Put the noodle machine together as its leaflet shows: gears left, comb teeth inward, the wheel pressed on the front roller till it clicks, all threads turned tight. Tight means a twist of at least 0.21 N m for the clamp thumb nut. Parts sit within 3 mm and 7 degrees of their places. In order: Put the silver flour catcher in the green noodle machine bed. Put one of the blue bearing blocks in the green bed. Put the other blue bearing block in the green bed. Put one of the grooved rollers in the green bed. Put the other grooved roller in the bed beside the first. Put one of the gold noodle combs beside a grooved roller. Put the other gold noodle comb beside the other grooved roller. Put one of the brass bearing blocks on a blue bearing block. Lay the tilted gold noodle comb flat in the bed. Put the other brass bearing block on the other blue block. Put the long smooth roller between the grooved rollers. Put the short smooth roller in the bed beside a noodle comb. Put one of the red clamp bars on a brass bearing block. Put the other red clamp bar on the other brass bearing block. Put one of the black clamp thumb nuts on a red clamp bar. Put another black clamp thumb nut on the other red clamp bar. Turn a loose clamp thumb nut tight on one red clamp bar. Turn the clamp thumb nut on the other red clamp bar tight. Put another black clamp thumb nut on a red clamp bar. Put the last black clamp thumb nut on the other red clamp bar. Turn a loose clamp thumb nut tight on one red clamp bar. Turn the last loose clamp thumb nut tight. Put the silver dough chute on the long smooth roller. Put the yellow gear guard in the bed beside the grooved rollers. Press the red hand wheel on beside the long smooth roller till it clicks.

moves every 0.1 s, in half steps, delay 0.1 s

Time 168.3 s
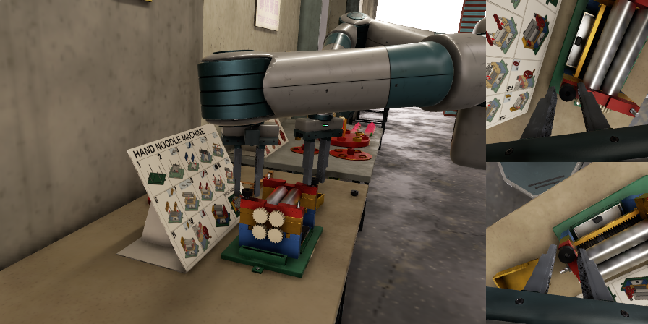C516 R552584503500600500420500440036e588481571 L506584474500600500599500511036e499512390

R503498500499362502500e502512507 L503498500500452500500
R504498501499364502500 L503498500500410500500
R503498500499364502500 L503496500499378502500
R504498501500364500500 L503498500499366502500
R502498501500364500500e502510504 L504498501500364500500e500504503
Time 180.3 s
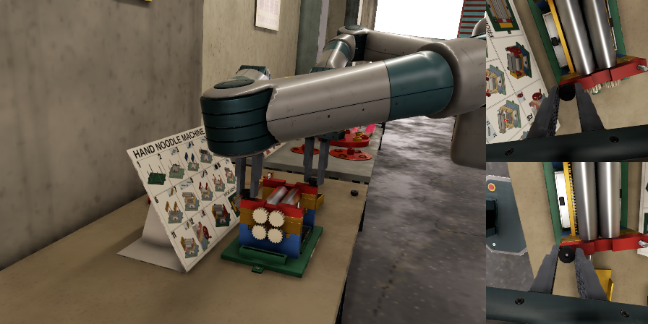C516 R552584503501600500420500560027e588489575 L506584474500600500583500444027e501522390

L503498500500634500500
R503498500500504500500 L503498500500636500500
R503498500500510500500 L503498500500636500500
R502498501500542500500 L503498500500636500500e497488503
R502498501500582500500 L503498500500636500500
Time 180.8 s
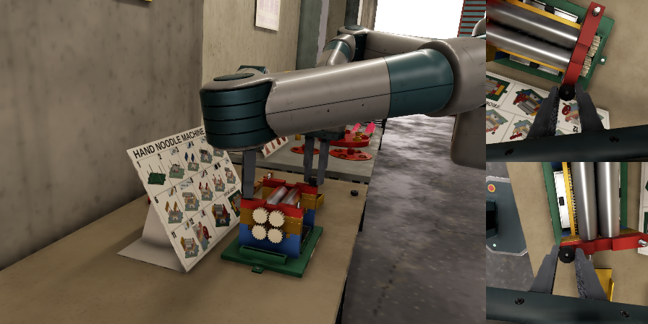C516 R552584503501600500422500562027e588489575 L506584474500600500500500400027e500520390

R502498501500616500500 L503498500500636500500
R502498501500632500500 L503498500500636500500
R502498501500636500500e500494497 L504498498500638500500
R502498501500636500500 L504498498502638501500e499490502
R503498500500636500500 L504498498502638501500
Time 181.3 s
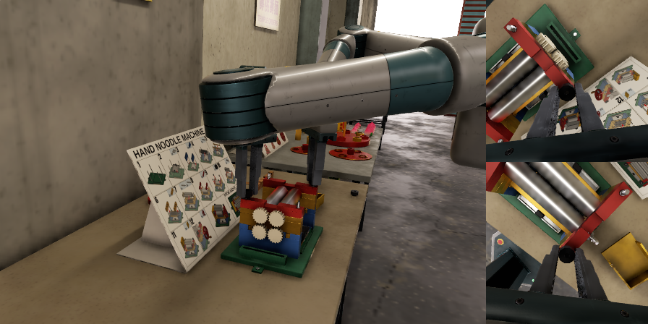C516 R552584503501600500490501599027e588489575 L506584474500600500414500448027e500518390

R503498500500636500500 L504498498500636500500
R503498500500638500500 L504498498500636500500
R503498500500638500500 L503498500499636502500
R503498500500638500500e500494497 L501498498499638502500e498488506
R503498500500636500500 L501498498499638502500
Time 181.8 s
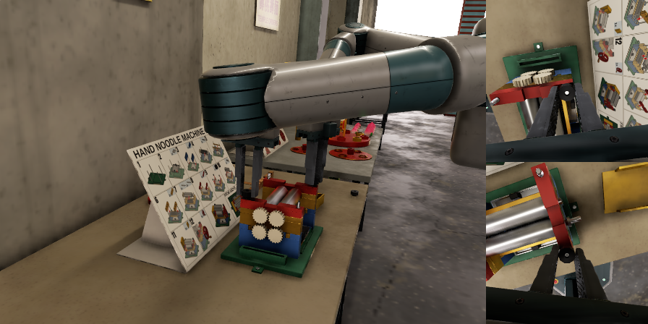C516 R552584503500600499580500560027e589487575 L507584474500600500412500547027e500517390

R503498500500636500500 L501498498500636500500
R503498500500636500500e498494496 L501498498500636500500
R503498500500638500500 L501498498500636500500
R503498500500638500500 L501498498500636500500
R503498500500638500500e498492496 L501498498502636501500
